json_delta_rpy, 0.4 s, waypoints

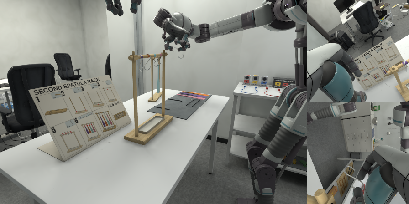R 569 187 399, 5 74 -67, -100 5 -3, 11, tips 25 35 133, 27 77 136, 9 56 81. L 670 528 532, -2 0 -100, -97 25 2, 38, tips 21 -29 153, 29 -87 154, 6 -87 154. Base. Camera 420 1089 420, 27 -91 -30, -96 -28 -1

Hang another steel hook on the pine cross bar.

{"right": {"position": {"x": 42.1, "y": 60.2, "z": 25.6}, "rotation": {"roll": 5.7, "pitch": -8.3, "yaw": 6.4}, "grip": 0.00, "thumb": {"thumb_x": -0.2, "thumb_y": 1.8, "thumb_z": -0.4}, "index": {"index_x": -0.2, "index_y": -3.1, "index_z": -0.9}, "middle": {"middle_x": 0.0, "middle_y": 0.0, "middle_z": -0.1}}, "left": {"position": {"x": 0.0, "y": 0.0, "z": 0.9}, "rotation": {"roll": 0.3, "pitch": 0.3, "yaw": 0.3}, "grip": 0.33, "thumb": {"thumb_x": 0.1, "thumb_y": -0.4, "thumb_z": 0.0}, "index": {"index_x": 0.0, "index_y": 0.1, "index_z": 0.0}, "middle": {"middle_x": 0.0, "middle_y": -0.1, "middle_z": 0.0}}, "base": {"forward": 0.0, "left": 0.4, "turn_left": 0.0}}
